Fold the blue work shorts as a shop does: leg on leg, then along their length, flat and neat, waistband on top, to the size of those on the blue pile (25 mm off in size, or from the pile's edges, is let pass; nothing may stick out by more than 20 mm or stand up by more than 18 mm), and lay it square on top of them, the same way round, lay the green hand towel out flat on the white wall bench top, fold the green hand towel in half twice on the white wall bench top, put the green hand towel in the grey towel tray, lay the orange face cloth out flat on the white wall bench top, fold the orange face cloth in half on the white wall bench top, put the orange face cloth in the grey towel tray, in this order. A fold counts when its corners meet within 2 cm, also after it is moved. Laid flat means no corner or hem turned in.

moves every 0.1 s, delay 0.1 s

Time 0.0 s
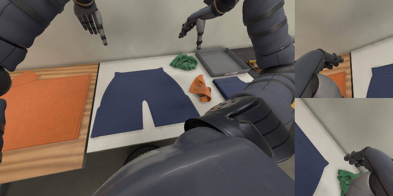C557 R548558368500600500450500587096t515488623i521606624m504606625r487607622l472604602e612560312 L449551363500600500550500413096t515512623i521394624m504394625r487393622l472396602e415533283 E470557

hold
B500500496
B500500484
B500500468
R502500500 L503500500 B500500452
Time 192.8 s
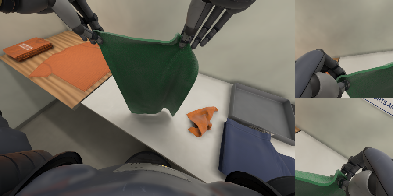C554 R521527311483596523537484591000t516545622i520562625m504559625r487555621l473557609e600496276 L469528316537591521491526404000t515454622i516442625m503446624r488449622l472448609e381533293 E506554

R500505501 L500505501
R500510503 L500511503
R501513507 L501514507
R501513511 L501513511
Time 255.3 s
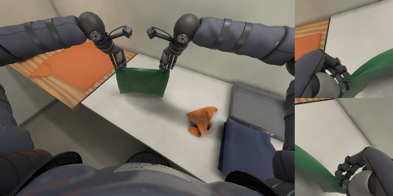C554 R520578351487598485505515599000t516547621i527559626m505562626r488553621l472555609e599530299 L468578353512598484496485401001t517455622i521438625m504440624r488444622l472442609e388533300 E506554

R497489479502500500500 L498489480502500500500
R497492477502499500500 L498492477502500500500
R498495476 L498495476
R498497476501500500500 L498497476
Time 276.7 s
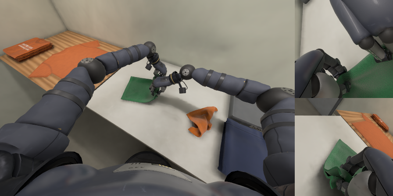C554 R512619345482598502403482513002t517542622i523559625m504559625r488554622l473556610e605565296 L516619380482597516403480513003t516458622i521439626m504440625r487444622l472443609e445559324 E506554

R489486502500500496500 L489486502499500495500
R488487502500500494500 L488487502499500495500
R487488502499500494500 L487488503499499495500
R486489502499500494500i497481492 L487489503499500494500e482497498
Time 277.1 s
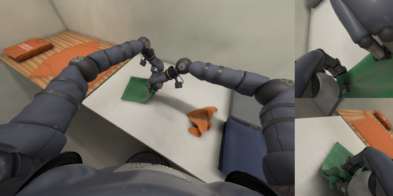C554 R507613346489599501401489513002t517541622i523558625m504559625r488553622l473555610e600559300 L512613381489598515402487513003t516457622i521439626m504440625r487445622l472444609e438558324 E506554

R486490503499500494500 L486490503499500494500
R485490503499500494500m500490496 L485490503499500494500
R485490502500500495500t502529485i497481492 L485490503499500494500
R488493501500500496500 L488493502500500496500
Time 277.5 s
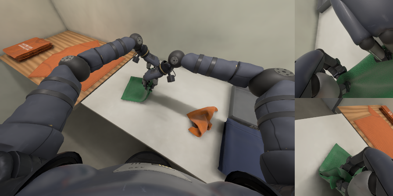C554 R501608347497600500401497513002t517541622i523558625m504558625r488553622l473555610e592553305 L506609382498599514401496513003t516457622i521439626m504440625r487445622l472444609e431558323 E506554

R494497501 L495497501500500498500
Ri497480492r500499499l500499500
hold
Rm501490496
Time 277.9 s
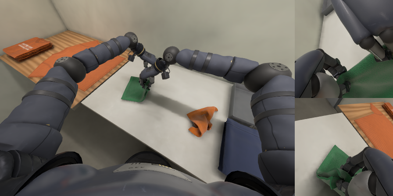C554 R499607348500600500401500513002t516541623i520558625m504558625r488553622l473554610e590552306 L504607383501599514401499513003t516457622i521438626m504440625r487445622l472444609e429558323 E506554

Rt504530484r500499500
hold
L499500499
Ri502479491
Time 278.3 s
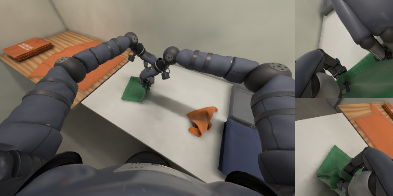C554 R499607348500600500401500513002t515541623i518558625m505557625r487553622l473554610e591552306 L504607383501599514401499513003t516457622i521438626m504440625r487445622l472444609e429558323 E506554

R500500499
hold
L500500500
Rm500490495
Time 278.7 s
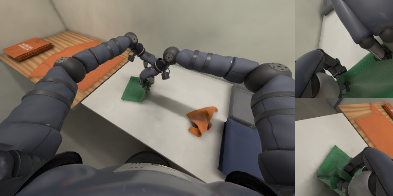C554 R499607348500600500401500513002t516541623i519558625m505557625r487553622l473554610e591552306 L504607383501599514401499513003t516457622i521438626m504440625r487445622l472444609e429558323 E506554

R498500500500500499500 L498500500
R493501502500500497500 L492501502500500498500
R487503503499500496500 L487503503499500495500
R484504502499500495500e480492508 L484504503499500494500
R484504502500500494500 L484504503499500495500
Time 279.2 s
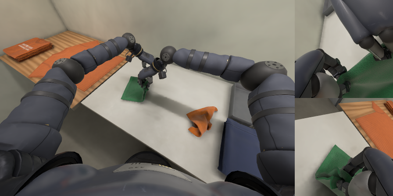C554 R495608348504600499401504513002t516541623i519558625m504557625r487552622l473554610e584551309 L500608383505599513401503513003t516457622i521438626m504440625r487445622l472444609e425560322 E506554

R485503503500500494500 L486504502499500495500
R486505502499500495500t504531484r500499500 L486505503499500494500
R486506503499500495500 L486505503500500494500
R486507503499500494500 L486507503500500495500
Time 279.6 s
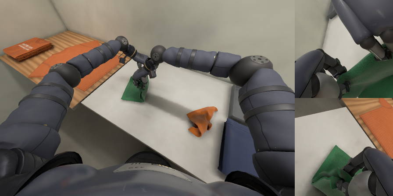C554 R489610350512599498402512513002t516541623i519558625m504557625r487552622l473554610e574549312 L494610385513598512402512513003t516457622i521438626m504440625r487445622l472444609e421564320 E506554

R486507502500500494500 L487507502499500495500
R487507502500500495500 L487508502499500495500
R489508502500500496500 L488508502499500495500
R489510502500500496500 L489509502499500496500
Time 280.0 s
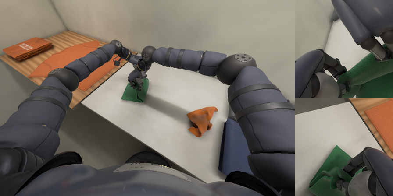C554 R484613351520598497403521513002t516541623i519558625m504557625r487552622l473554610e565550313 L489614386521597511403519513003t516457622i521438626m504440626r487445622l472444609e418568318 E506554

R489511502500500496500l500499500 L489510502500500496500
R489511502499500496500 L489511502500500496500e497506497
R490511502499500495500 L490511502499500495500e499505498
R490511501500500495500e482513499 L491512502499500495500
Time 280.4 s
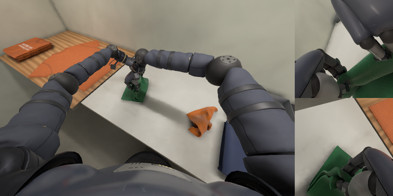C554 R479618352526596496404527512002t516541623i519558625m504557625r487552622l472553610e556552314 L484618386527596510404526512003t516457622i521438626m504440626r487445622l472444609e417572317 E506554

R491512501500500496500e485519498 L491512501500500496500
R492512502500500497500e484519498 L492512501500500497500
R493512501500500497500e486517497 L493513501499500497500
R494511500500500497500e487514497 L495511501499500497500
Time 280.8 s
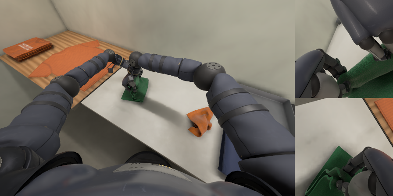C554 R476623352532595496406532512002t516541623i519558625m504557625r487552622l472553610e549560313 L481624387532594509406531512003t516457622i521438626m504439626r487445622l472444609e418575316 E506554

R497507500 L497506501
L499502500
R501500500
hold
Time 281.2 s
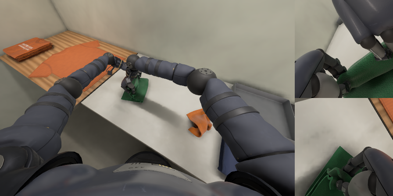C554 R475626352534594495407534512002t516540623i519558625m504557625r487552622l472553610e547562312 L480626387535593509407533512003t516457622i521438626m504439626r487445622l472444609e419576316 E506554

hold
hold
L500499501
R501500500
L501499500
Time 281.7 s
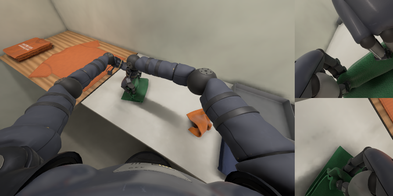C554 R475626352534594496407534512002t516540623i519558625m504557625r487552622l472553610e548562312 L480626387534593509406533512003t516457622i521438626m504439626r487445622l472444609e419576316 E506554

hold
hold
R502491500499500498500 L502492499500500498500
R504483499499500496500 L504484499500500496500
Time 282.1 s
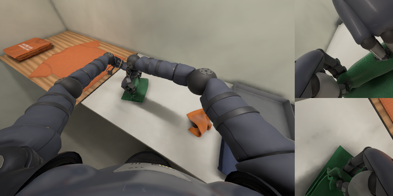C554 R475625352535594495407535512002t516540623i519558625m504557625r487552622l472553610e547561312 L480625387535593509407534512003t516457622i521438626m504439626r487445622l472444609e418576316 E506554

R504479499500500495500 L504479499500500495500
R504480498500500495500 L505479499499500495500
R504480499499500496500 L505480499499500495500
R504480499499500496500t504532483 L505481499499500496500
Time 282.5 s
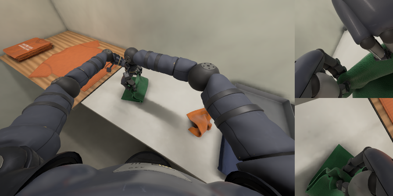C554 R478616352541591494410541512002t516540623i519558625m504557624r487552622l472553610e547556313 L483616387542590508409541512002t516457622i521438626m504439626r487445622l472444609e417574316 E506554

R505480499499500495500 L505480499499500496500
R505480498499500495500 L506480498500500496500
R505480498500500496500 L506480498500500496500
R505481498500500496500 L506480499500500496500
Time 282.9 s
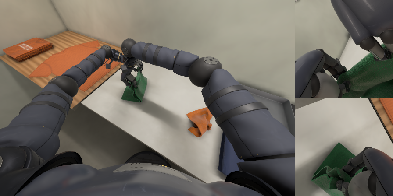C554 R480607351547588494413547511002t516540623i519557625m504557624r487552622l472553610e546550313 L485607386547588508412546511002t516457622i521438626m504439626r487445622l472444609e415573316 E506554

R506481499499500496500 L506481499499500496500
R506480499499500496500e498485499 L506481499499500496500e498494501
R506480499499500496500e499484499 L506481499500500496500e497493501
R506481498499500496500 L506480499500500496500
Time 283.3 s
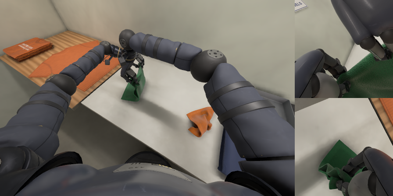C554 R483599351552585493415552511002t516540623i519557625m504557624r487552622l472553610e545544313 L488599386552585507415551511002t516457622i521438626m504439626r487445622l472444609e414571316 E506554

R506481498500500497500 L506480498499500496500
R506480499500500497500 L506481498499500497500
R506480499500500497500 L506481499500500497500
R506481498499500497500 L507480499500500497500
